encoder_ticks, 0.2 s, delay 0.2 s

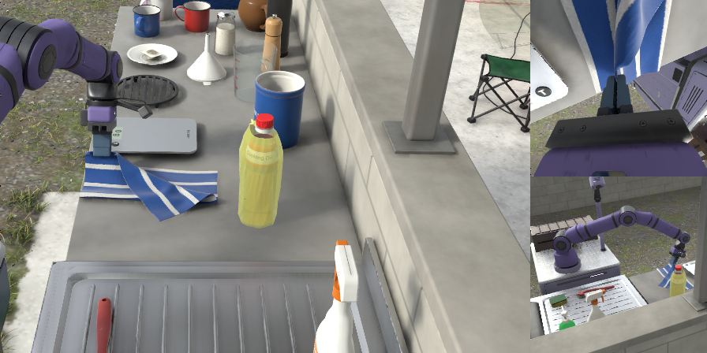R joints -67 66 9 58 -14 78 79, 494 628 44, -1 -37 -93, -3 -93 37, 2. Camera 683 -922 977, 10 84 -54, 99 -8 7
1286,2795,2148,2705,1886,2940,2951,2

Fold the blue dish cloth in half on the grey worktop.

1267,2885,2140,2574,1887,3010,2947,16
